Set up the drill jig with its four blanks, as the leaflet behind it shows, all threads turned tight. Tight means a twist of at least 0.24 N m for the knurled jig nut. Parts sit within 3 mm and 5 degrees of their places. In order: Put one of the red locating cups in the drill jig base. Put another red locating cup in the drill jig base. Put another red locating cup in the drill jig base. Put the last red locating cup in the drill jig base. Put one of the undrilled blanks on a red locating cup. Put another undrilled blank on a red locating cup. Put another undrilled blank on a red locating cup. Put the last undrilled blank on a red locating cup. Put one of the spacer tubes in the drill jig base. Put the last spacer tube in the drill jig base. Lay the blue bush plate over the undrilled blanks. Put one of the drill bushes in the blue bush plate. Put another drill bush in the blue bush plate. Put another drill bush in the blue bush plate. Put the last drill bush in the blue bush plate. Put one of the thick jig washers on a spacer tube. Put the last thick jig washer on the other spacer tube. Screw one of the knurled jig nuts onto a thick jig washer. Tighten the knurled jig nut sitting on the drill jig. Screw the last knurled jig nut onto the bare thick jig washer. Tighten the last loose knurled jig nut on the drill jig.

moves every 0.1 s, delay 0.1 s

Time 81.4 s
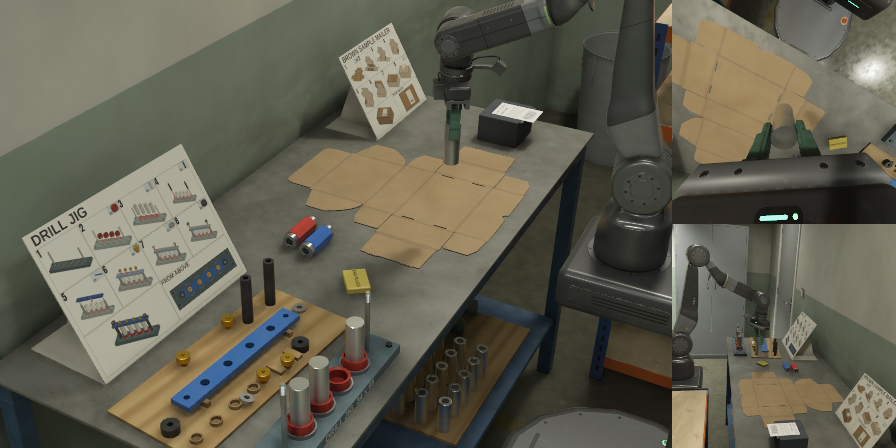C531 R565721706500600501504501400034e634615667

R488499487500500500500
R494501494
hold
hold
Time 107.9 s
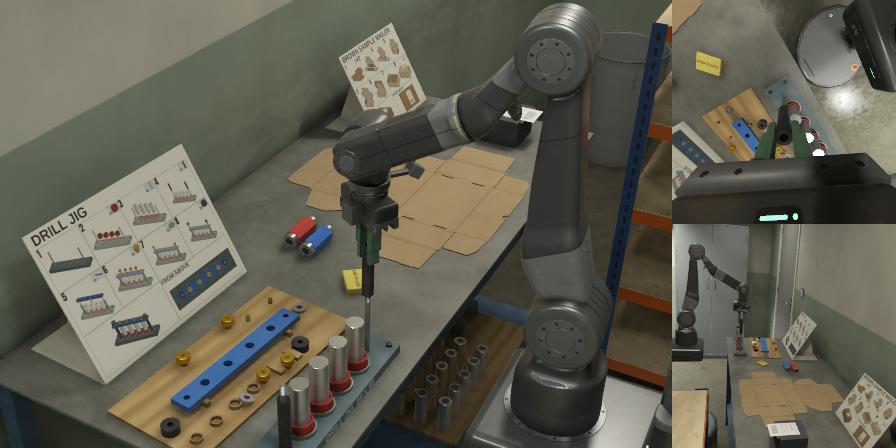C531 R520727597500600500553500415020e580614553

hold
R501508499
R501519499
R500531500
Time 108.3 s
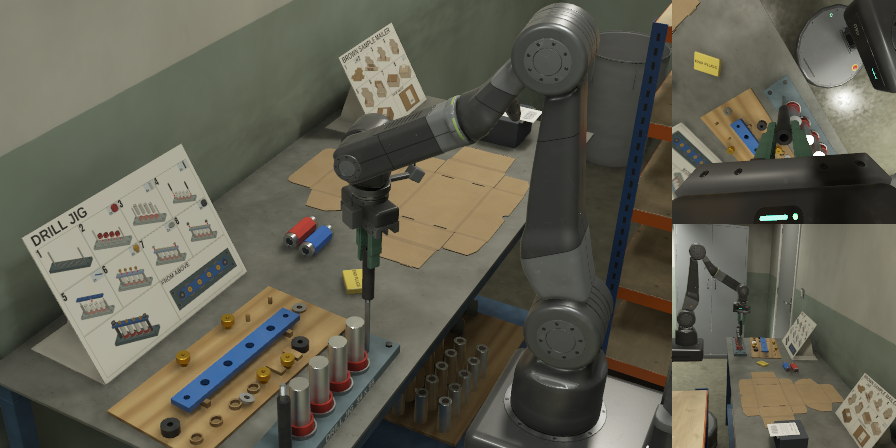C531 R520730597500600500553500415020e579614554

R500539500
R500542500
R501541500
R501537499
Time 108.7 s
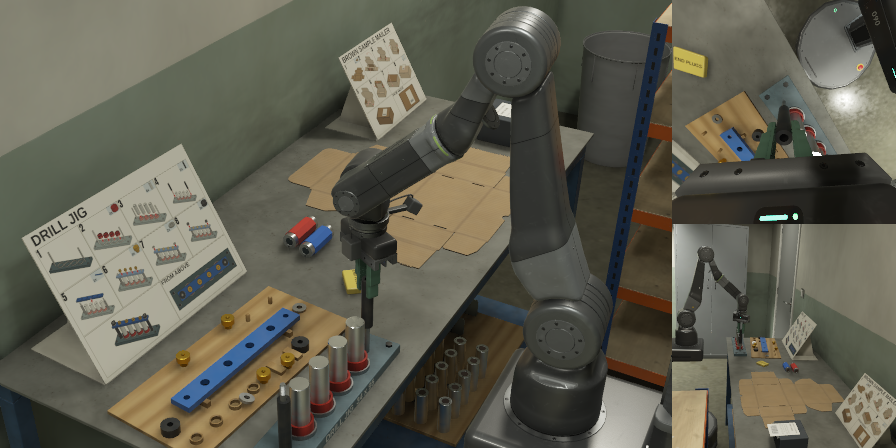C531 R520747597500600500553500415020e568617559

R501531499
R501521499
R501512500
R501505500
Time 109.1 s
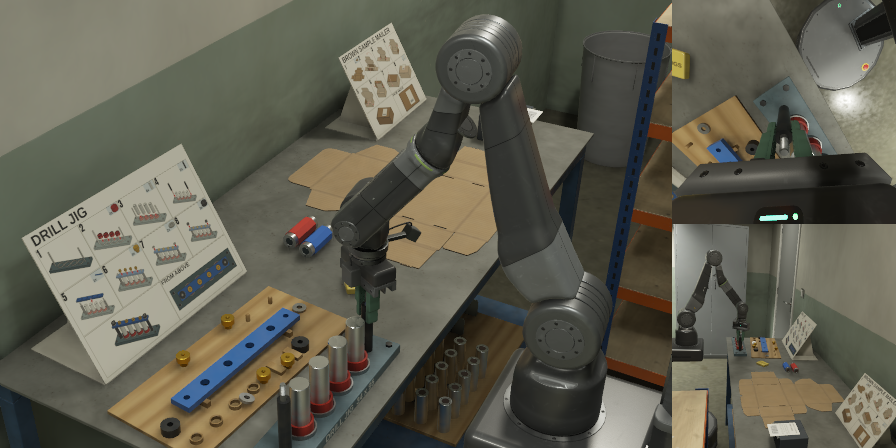C531 R520759597500600500553500415020e556621564

hold
hold
R501500500500500500510
hold
hold
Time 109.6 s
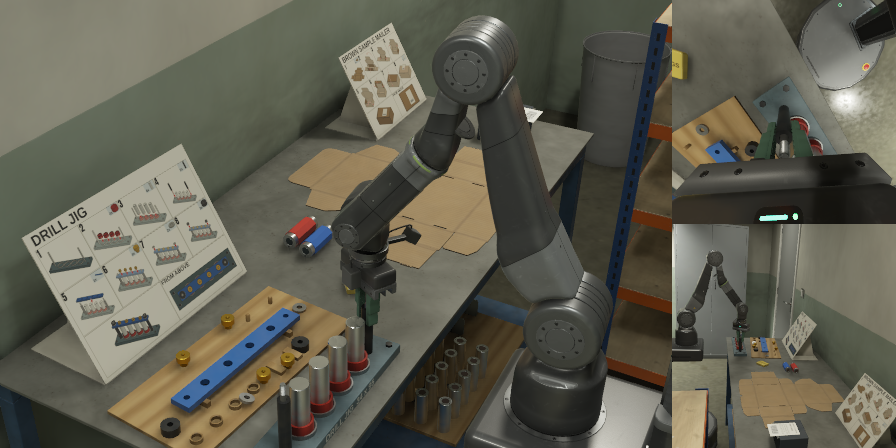C531 R520760597500600500553500415020e555622564

hold
hold
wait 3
R500489499
R500478499
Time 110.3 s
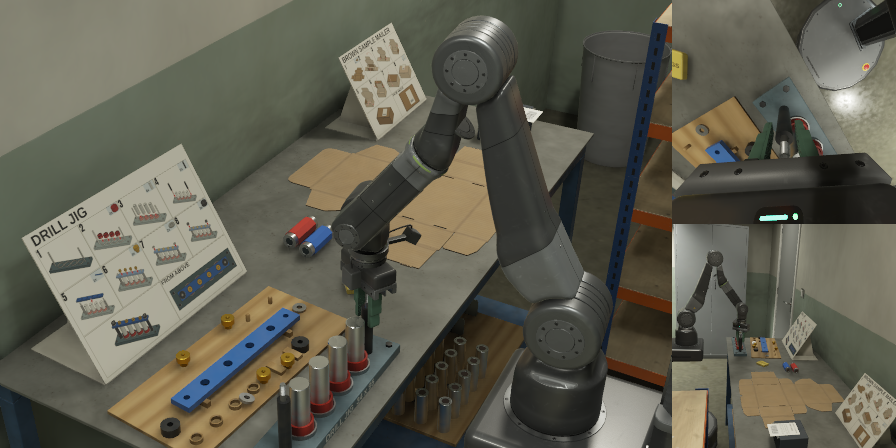C531 R520759597500600500553500415030e555622564

R501467499
R500463500
R496470500
R489482499500499500500
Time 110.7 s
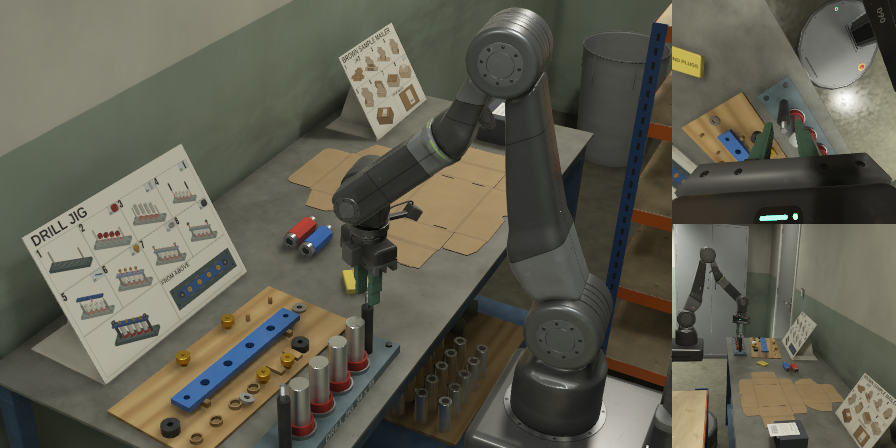C531 R520746597500600500553500415030e565617560

R474496497500496500500
R458508496500493500526
R446518495500490500500
R441523494500487500500
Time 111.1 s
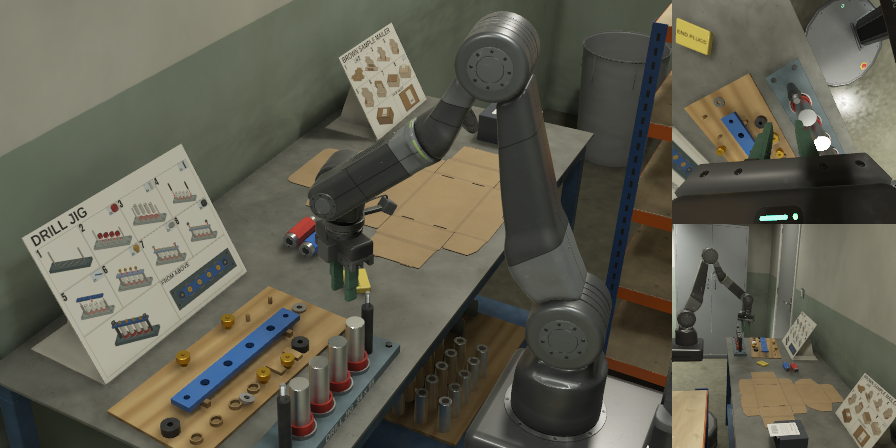C531 R506745595500600500559500419030e561619559

R440526494500485500500
R440527494500484501500
R442528494500485501500
R446527495500487501500
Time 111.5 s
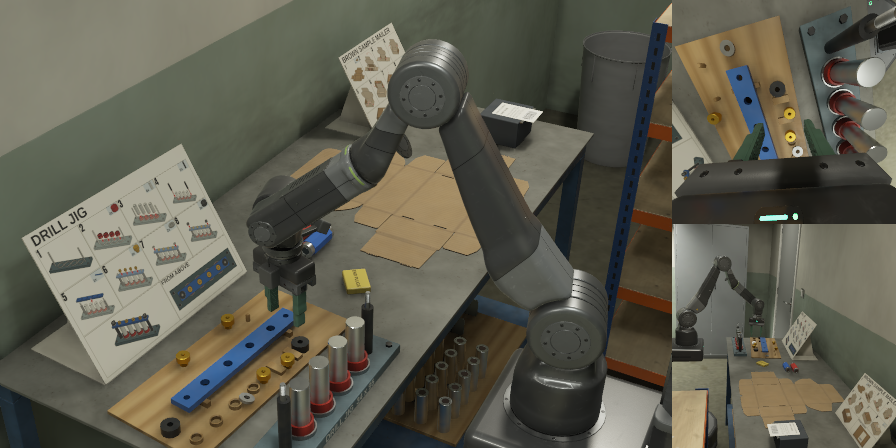C531 R480757593501600500575500434056e539630562

R456524496500491501500
R467521497500495501500
R480517498500497501500
R491512499
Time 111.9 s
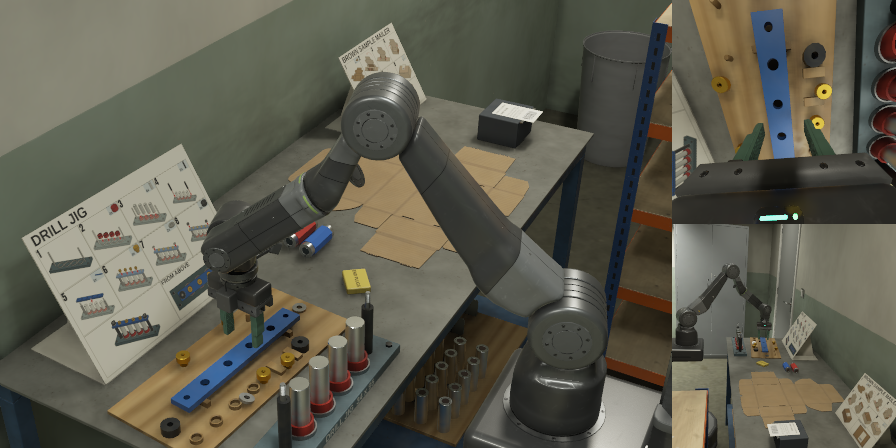C531 R463767591501600500582500443056e523642562

R498506500
hold
hold
hold
hold
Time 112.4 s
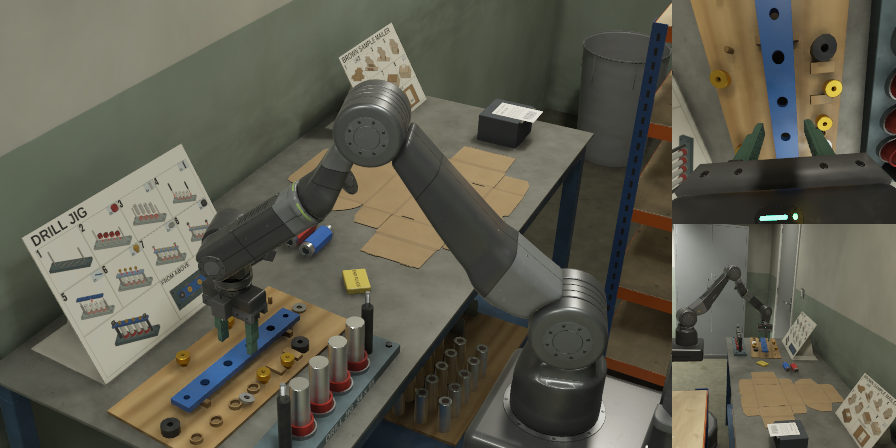C531 R461770591500600500583500444056e520645562

hold
R502499501
hold
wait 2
R501509499
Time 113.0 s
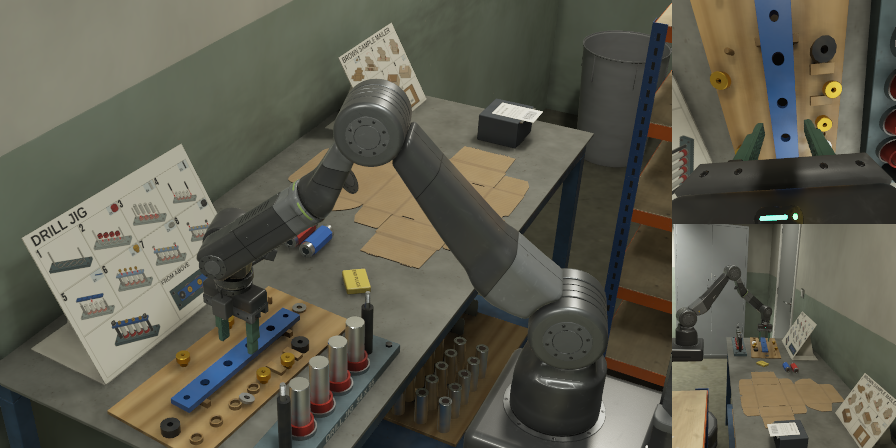C531 R462770591500600500583500444056e520645562

R501519499
R501522500
R501517500
R501509500
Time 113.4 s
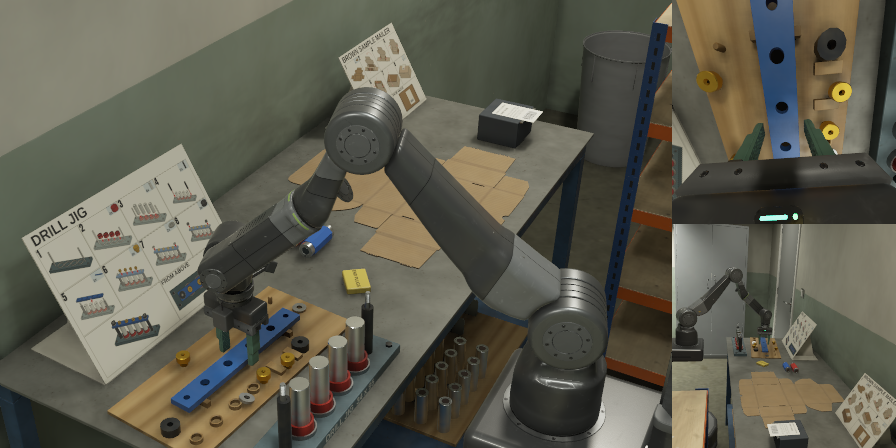C531 R462777591500600500583500444056e517648563

hold
hold
R501499500500500500472
hold
hold
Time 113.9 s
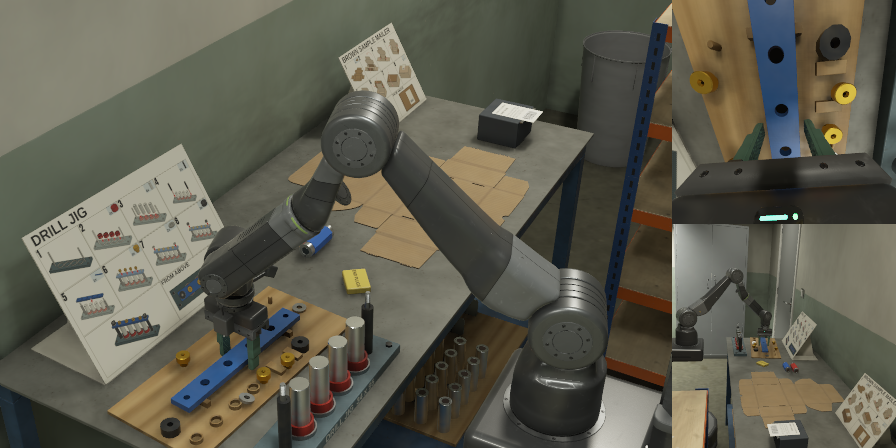C531 R462779591500600500583500444056e516650563

hold
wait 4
R502488500
R505476498
R515463491
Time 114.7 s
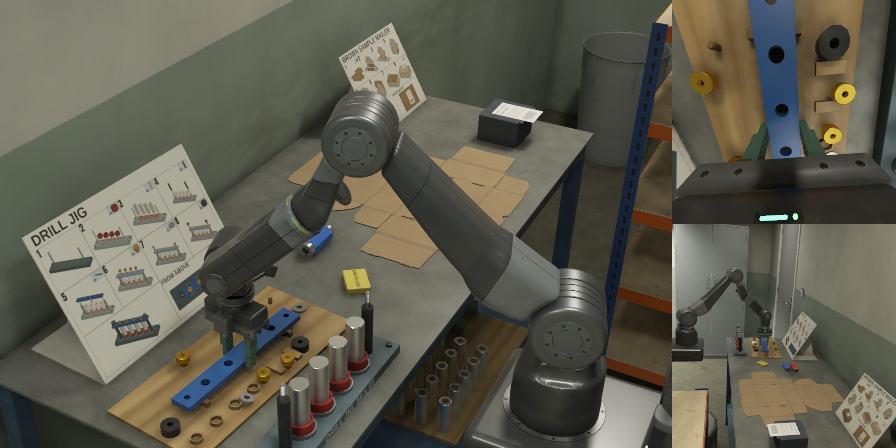C531 R462777591500600500583500444042e516649563

R527455484500498500500
R538453477500497500500
R545456473500497500500
R549461471500497500500
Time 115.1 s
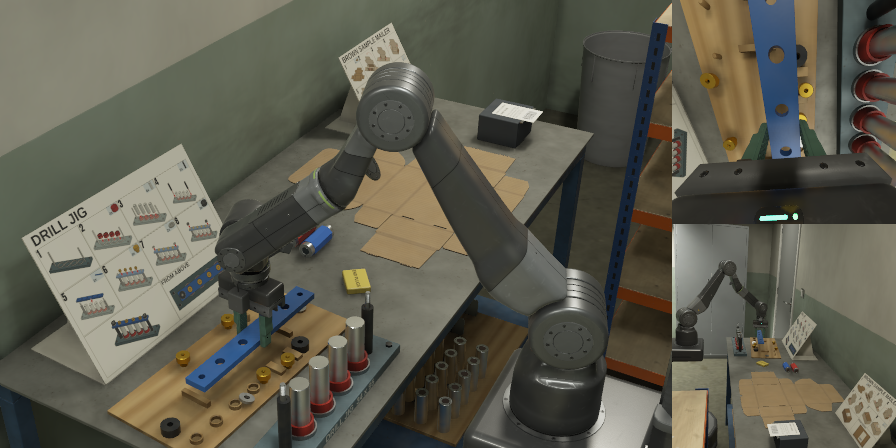C531 R472760585500600500584500446042e531635558

R549464471500496500500
R546468473500497499500
R542473476500498499500
R533481481499498500500
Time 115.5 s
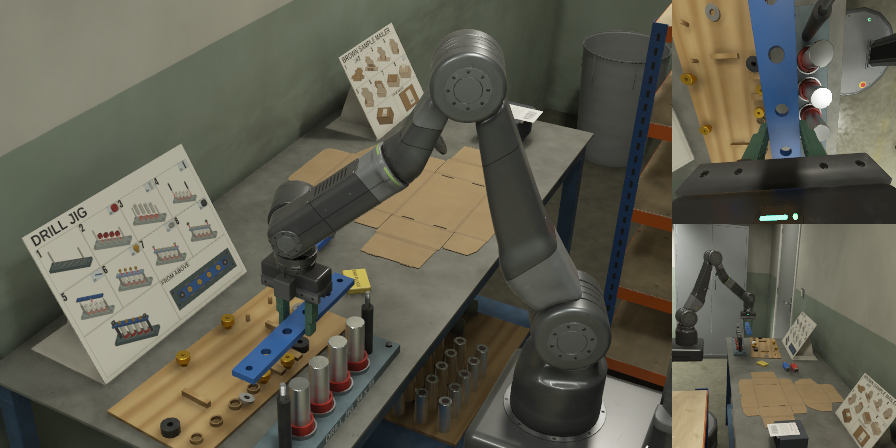C531 R492745573500600501586501449042e553621551

R524489486
R514499492
R506506496500500499500
R501506499
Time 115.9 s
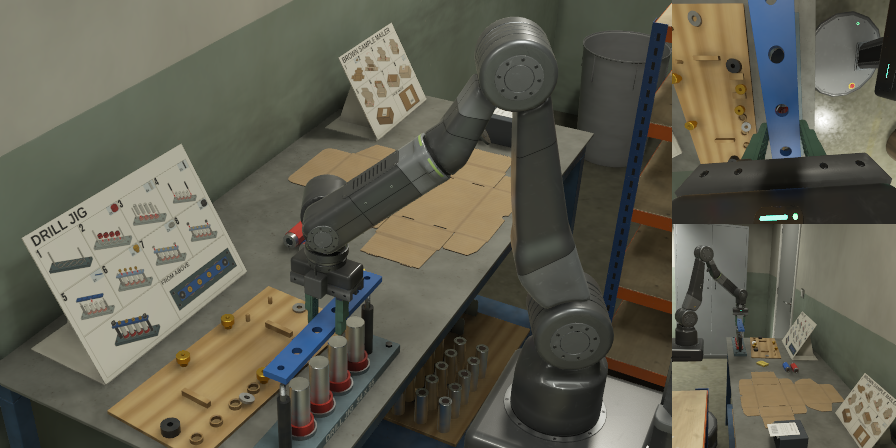C531 R503741567499600500587501451042e565617548

R500501500
hold
hold
R501503500
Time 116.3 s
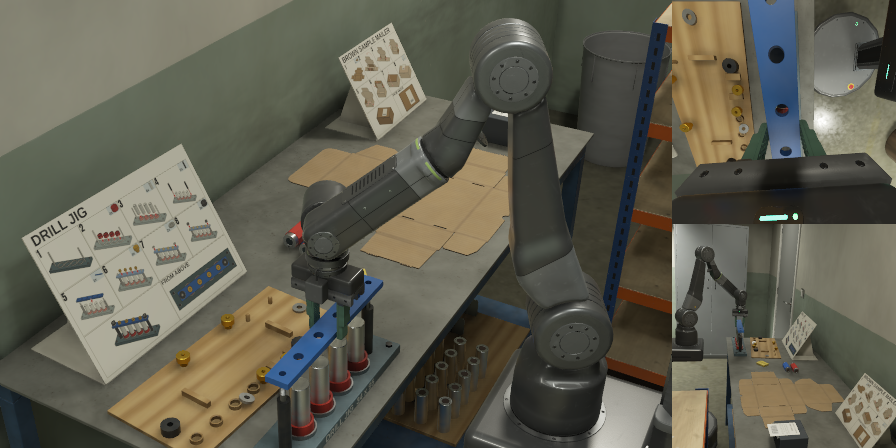C531 R503743566500600500587500451042e564617548

R500507500
R500507500
R501505500
hold
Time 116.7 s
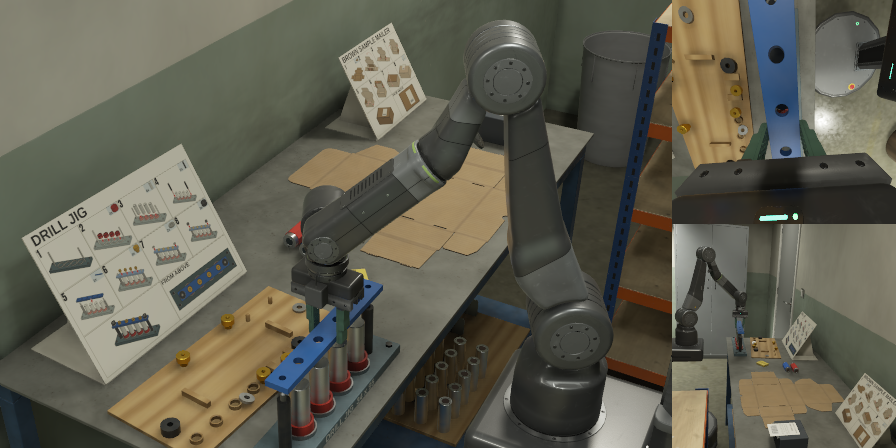C531 R503745566500600500587500451042e562618548

hold
hold
R501508500
R501516500
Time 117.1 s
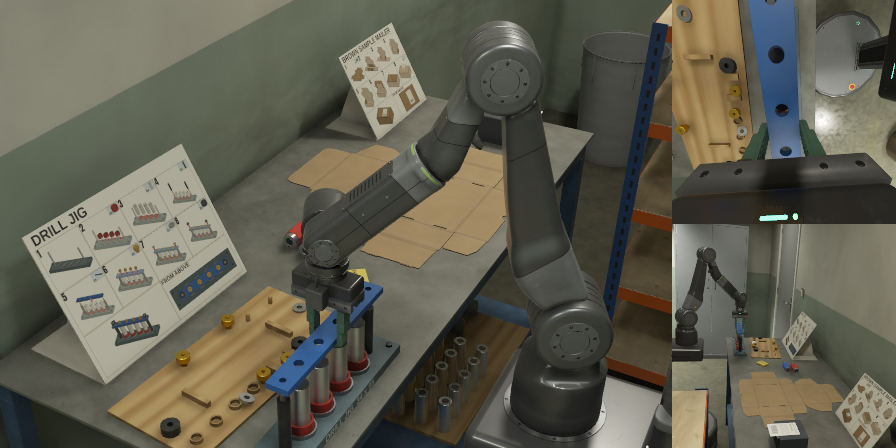C531 R503746566500600500587500451042e561618548

R501516500
R500510500
R501506501
R501501500
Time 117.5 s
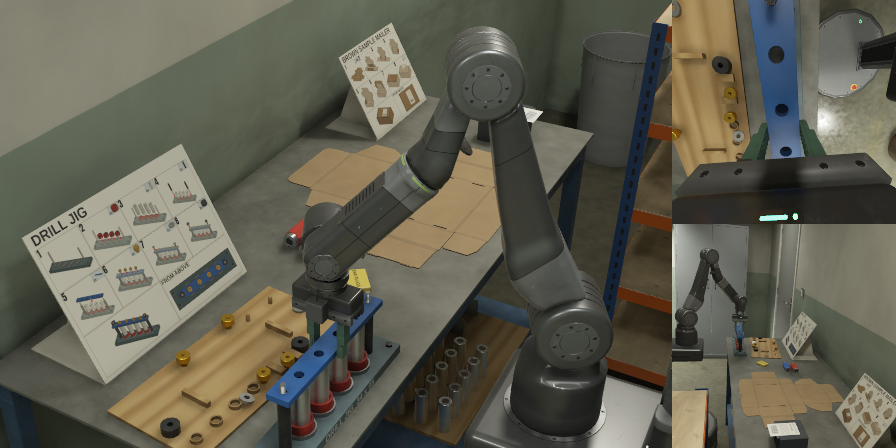C531 R503753566501600501587500451042e555620548

hold
hold
R501500500499500501510
R501500500499500501508
hold
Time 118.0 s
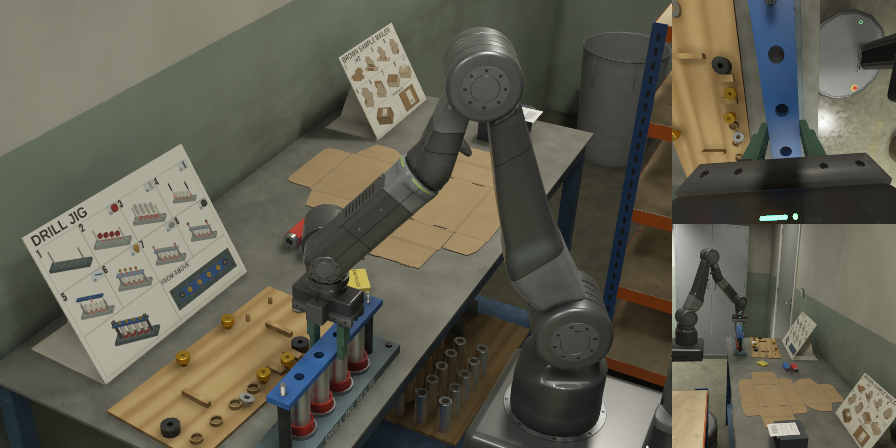C531 R503753566500600501587500451042e555620548

hold
hold
hold
hold
hold
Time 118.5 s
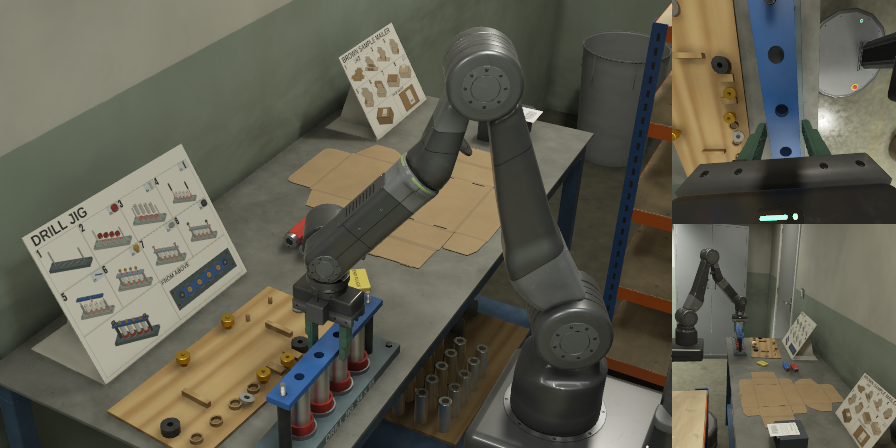C531 R503753566500600500587500451050e555620548

R500492500
R500485501
R497484504500501500500
R493488510500504500500
R483490521500510500500
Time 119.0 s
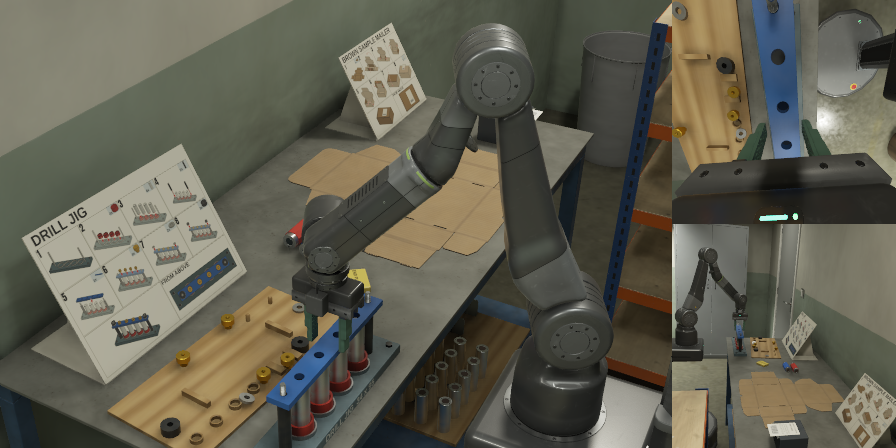C531 R502749567500600500587500451050e558619548

R474492532500517500490
R470499538500523500500
R470509538500527500500
R476526530500528500500
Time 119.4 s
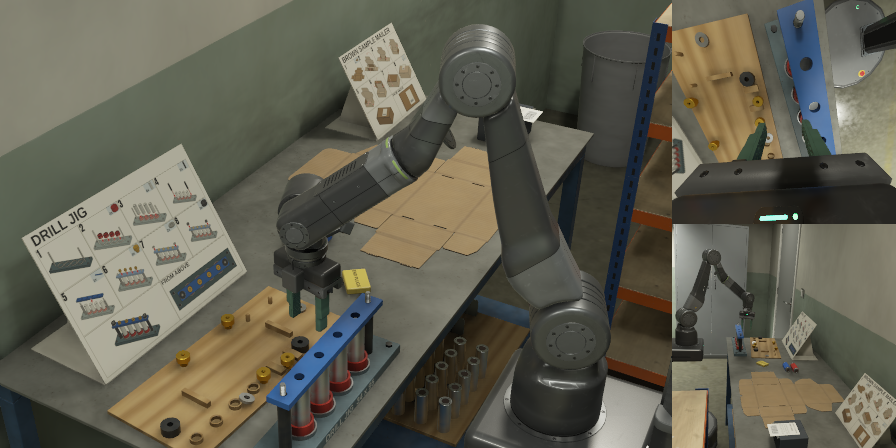C531 R492746579500600500573500432050e552621553

R484541521501527500500
R492544511501521500500
R497538505501514501500
R500527501500507501500
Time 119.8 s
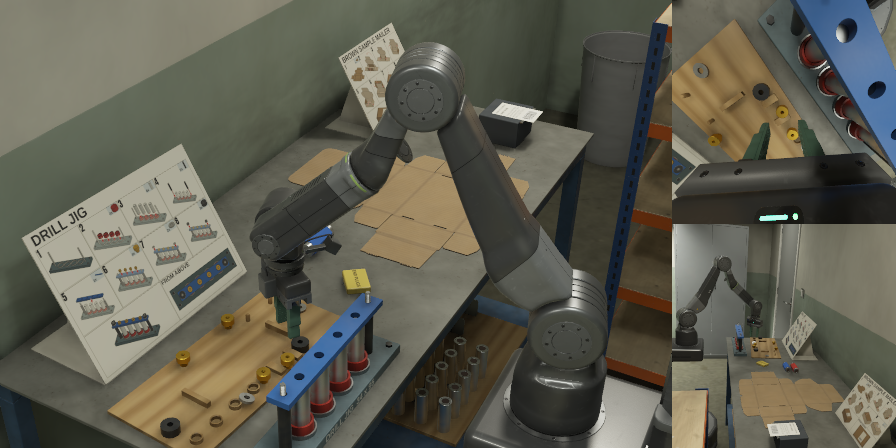C531 R484761589501600500543499410040e536631560

R501518500
R500508500
R501502500
hold
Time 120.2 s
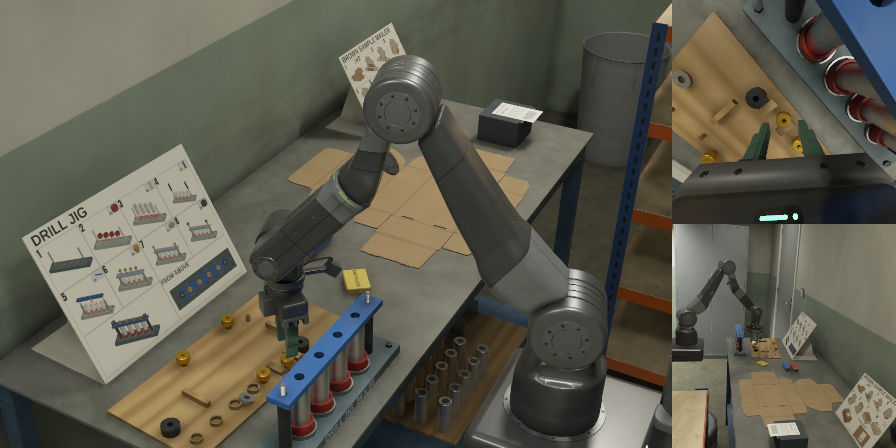C531 R484770589500600500537500407040e530636562

hold
R501508500
R501517500
R501520500
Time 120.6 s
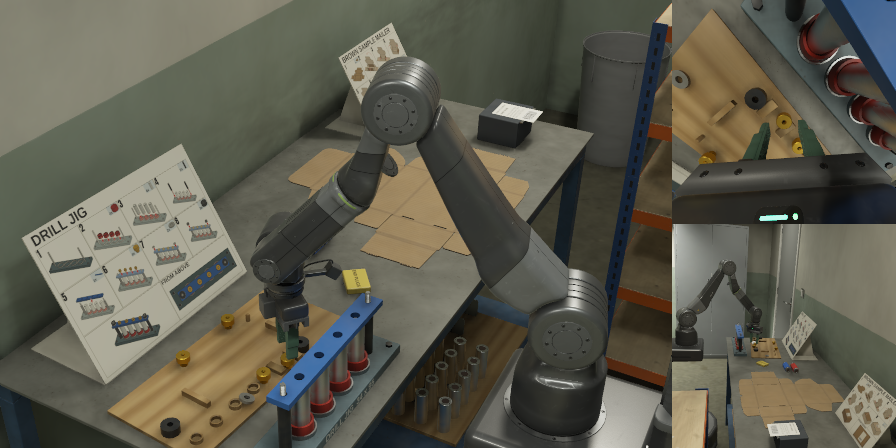C531 R484772589500600500537500407040e530636562

R501515500
R501508499
hold
hold
